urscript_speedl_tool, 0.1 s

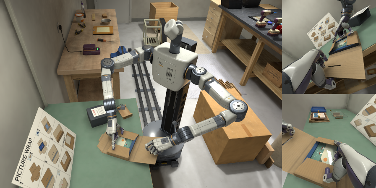R -88 1001 759, 51 85 -14, -34 5 -94, 61, tips 15 17 107, 22 143 98, 6 44 75, -10 40 66, -21 39 60. L 102 979 654, -37 93 -7, 91 38 16, 31, tips 16 -15 107, 16 -79 108, 6 -43 74, -10 -40 66, -21 -39 60. Camera 1900, 2 64 77, 100 -4 0

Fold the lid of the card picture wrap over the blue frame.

speedl(in_tool([0.000, 0.000, 0.000, 0.00, 0.00, 0.00]), a=5) # right
rq_move(94) # right
set_thumb([0.000, 0.000, 0.000]) # right
set_index([0.000, 0.000, 0.000]) # right
set_middle([0.000, 0.000, 0.000]) # right
set_ring([0.000, 0.000, 0.000]) # right
set_little([0.000, 0.000, 0.000]) # right
speedl(in_tool([0.032, -0.096, -0.083, 0.07, -0.05, -0.12]), a=5) # left
rq_move(174) # left
set_thumb([0.000, 0.000, 0.000]) # left
set_index([0.000, 0.000, 0.000]) # left
set_middle([0.000, 0.000, 0.000]) # left
set_ring([0.000, 0.000, 0.000]) # left
set_little([0.000, 0.000, 0.000]) # left
